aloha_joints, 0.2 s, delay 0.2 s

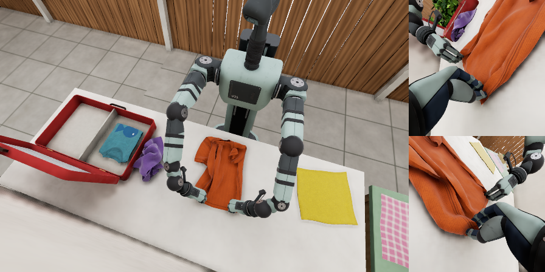R joints 98 7 28 47 -14 -54 -83, 600 -61 29, -1 1 -100, -4 100 1, 11, tips 13 26 104, 18 51 105, 3 49 105, -11 47 102. L joints 97 6 -3 44 -55 -40 -52, 591 115 14, 0 0 -100, -5 100 0, 0, tips 13 -29 106, 18 -42 105, 3 -42 106, -11 -38 102. Torso joints 688. Base. Camera 826 46 1082, -46 -16 -87, -33 94 0
[1.692, 0.098, -0.048, 0.769, -0.960, -0.689, -0.907, 0.00, 0.013, -0.029, 0.106, 0.018, -0.042, 0.105, 0.003, -0.042, 0.106, -0.011, -0.038, 0.102, 1.703, 0.129, 0.495, 0.825, -0.247, -0.947, -1.455, 0.14, 0.013, 0.026, 0.104, 0.018, 0.051, 0.105, 0.003, 0.049, 0.105, -0.011, 0.047, 0.102, 0.688, 0.000, 0.000, 0.000]

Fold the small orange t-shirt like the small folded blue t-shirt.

[1.684, 0.100, -0.045, 0.762, -0.958, -0.692, -0.908, 0.00, 0.016, -0.058, 0.093, 0.016, -0.028, 0.099, 0.004, -0.036, 0.102, -0.011, -0.039, 0.102, 1.702, 0.128, 0.495, 0.823, -0.246, -0.949, -1.455, 0.00, 0.013, 0.032, 0.104, 0.018, 0.045, 0.105, 0.003, 0.041, 0.105, -0.011, 0.038, 0.102, 0.688, 0.000, 0.000, 0.000]
